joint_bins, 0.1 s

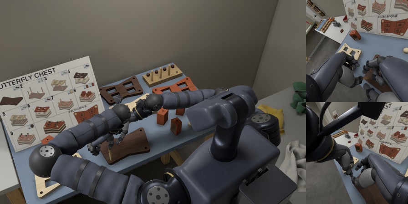R joints 64 23 -72 103 71 -42 61, 463 144 110, -40 68 -62, 86 51 0, 12, tips 15 28 124, 15 66 126, 7 44 74, -10 40 66, -22 39 60. L joints 106 41 -107 121 76 -99 134, 464 186 97, -7 -11 -99, -57 -81 13, 31, tips 14 -24 124, 21 -70 125, 4 -70 125, -12 -71 122, -27 -72 109. Torso joints 673. Base. Camera -297 500 1147, 57 -42 -71, -58 -81 1

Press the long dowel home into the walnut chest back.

128 128 128 128 128 128 128 33 128 128 128 128 128 128 128 128 128 128 128 128 128 128 128 128 128 128 128 128 128 128 81 128 128 128 128 128 128 128 128 128 128 128 128 128 128 128 128 128 128 128
